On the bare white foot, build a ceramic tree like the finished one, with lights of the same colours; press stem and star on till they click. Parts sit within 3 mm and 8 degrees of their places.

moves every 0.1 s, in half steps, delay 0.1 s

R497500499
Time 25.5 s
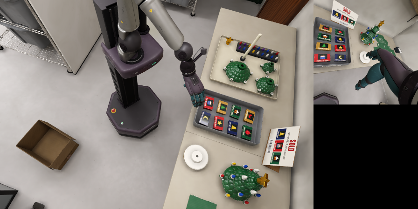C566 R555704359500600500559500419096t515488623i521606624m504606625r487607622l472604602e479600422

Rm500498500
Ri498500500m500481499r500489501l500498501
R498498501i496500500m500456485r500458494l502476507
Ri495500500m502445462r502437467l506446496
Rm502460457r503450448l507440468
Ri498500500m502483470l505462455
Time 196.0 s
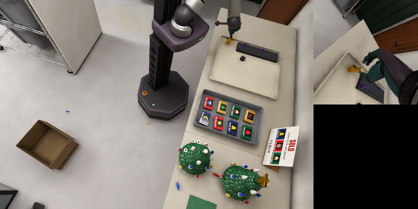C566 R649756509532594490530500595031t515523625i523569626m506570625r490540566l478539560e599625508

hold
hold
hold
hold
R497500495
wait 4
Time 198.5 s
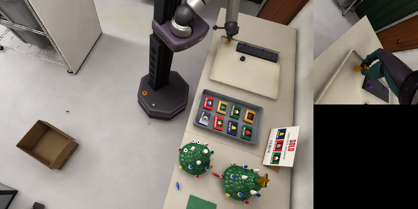C566 R649761507532594489533500595006t515535624i525555626m506557625r490540561l480539555e603629509

R459430395500510500500e466440439
R452440378500516500500r500501498l500501498e473452439
R447450371500522500500e477460441
R446456370500526500500e480464438
R445458368500528500500i495484493r499501499l500501499e480468438
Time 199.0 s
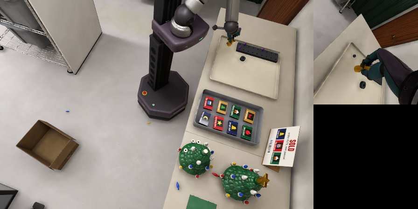C566 R641748485531594486542500591006t515535624i525555626m506557625r490541558l479540552e597618496

R445460368500530500500e480470438
R445460368500530500500e479474440
R445460368500530500500r500501499l500501499e478476442
R447460367498530501500e479480444
R447460367498530501500e482482447
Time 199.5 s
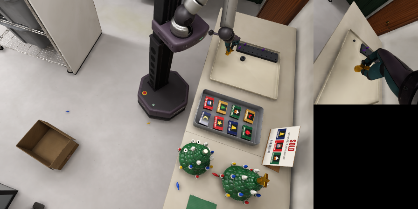C566 R630740458528594480560499580006t515535624i523555626m506557625r490542556l478542551e593613483

R447460367498530501500e485486450
R445460368500532500500e489490452
R445460368500532500500e495496453
R445460368500532500500e499500452
R447458367498530501500e505504451
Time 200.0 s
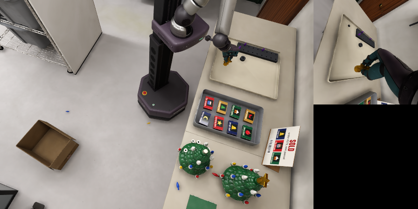C566 R619732430523594474576499565006t515535624i523555626m506557625r490542556l478542551e591611472

R446458365498530501500e509506448
R444460367498530501500e512510446
R444460367500530500500e514516442
R445460368500530500500e515518439
R447460367500530500500e515520437
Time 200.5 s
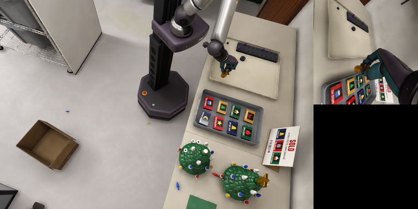C566 R609724403516594470588500548006t515535624i523555626m506557625r490542556l478542551e593614461

R447460367500532500500e514522435
R444460367498532501500e512526432
R445458368498530501500
R445458368500530500500
R445458368500530500500
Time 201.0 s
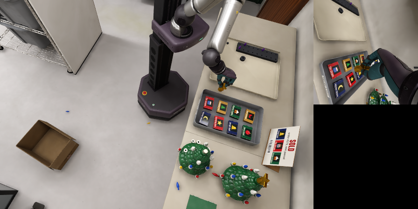C566 R598716375509594467596500527006t515535624i523555626m506557625r490542556l478542551e595619447

R447460367499530498500
R447460367497532499500
R448460369497532499500
R448458369498530501500
R448458369500530500500
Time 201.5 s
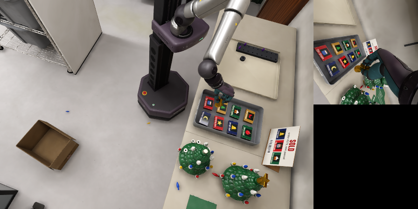C566 R587707347502594466600500506006t515535624i523555626m506557625r490542556l478542551e594625431

R447458367499530498500
R445460368497530499500
R445460368497530499500
R447460367497530499500
R447464367497526499500
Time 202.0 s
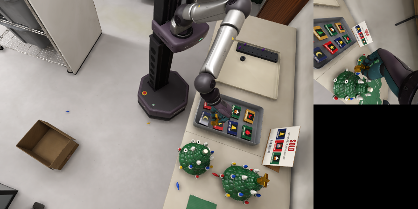C566 R576699320495594467599500485006t515535624i523555626m506557625r490542556l478542551e586635414

R448468369498520501500
R452480378498514501500
R459494395499510498500
R470508431
R484514465t505528488m500489495r500501499
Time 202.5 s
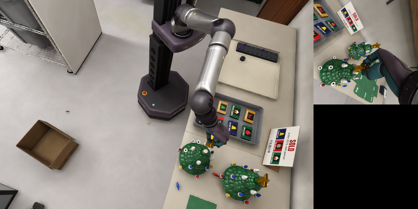C566 R566695295490594468596501472006t515535624i523555626m506557625r490542556l478542551e570649398

R495510489497500499500
hold
hold
hold
hold
